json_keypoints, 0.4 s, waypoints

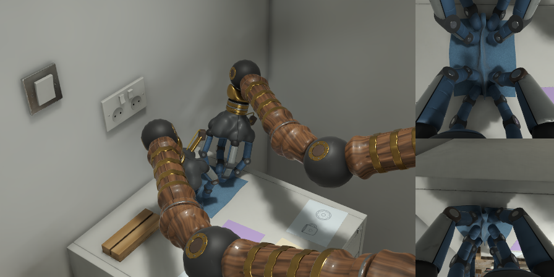R 835 -243 782, 3 40 -92, -73 64 25, 24, tips 0 -20 177, 22 2 177, 0 23 179, -26 0 179. L 832 -125 781, 1 -40 -92, -70 -66 28, 26, tips 0 24 179, 29 0 179, 3 -22 177, -22 3 177. Camera 67 759 1775, 52 -64 -57, -80 -60 -5
{"right": {"points": [831.6, -290.2, 891.9, 851.1, -256.5, 776.3, 819.2, -228.7, 787.3], "thumb": [0.0, -20.1, 176.8], "index": [21.6, 1.7, 177.0], "middle": [0.0, 23.2, 179.3], "ring": [-26.2, 0.0, 179.1]}, "left": {"points": [831.4, -76.7, 891.0, 815.9, -140.0, 787.6, 848.4, -109.6, 774.5], "thumb": [0.0, 24.2, 178.8], "index": [29.2, 0.0, 178.8], "middle": [2.6, -21.8, 176.9], "ring": [-22.3, 2.8, 176.8]}}

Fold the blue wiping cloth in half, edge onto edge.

{"right": {"points": [831.2, -289.1, 886.1, 845.0, -255.0, 770.9, 823.3, -235.8, 777.8], "thumb": [0.0, -15.4, 178.2], "index": [16.7, -0.3, 178.5], "middle": [0.0, 12.8, 178.7], "ring": [-17.3, 0.0, 178.2]}, "left": {"points": [831.7, -77.5, 885.4, 819.7, -132.8, 778.1, 844.5, -109.2, 769.0], "thumb": [0.0, 16.0, 178.8], "index": [21.4, 0.0, 178.9], "middle": [-0.4, -18.1, 178.6], "ring": [-18.5, -0.2, 178.6]}}
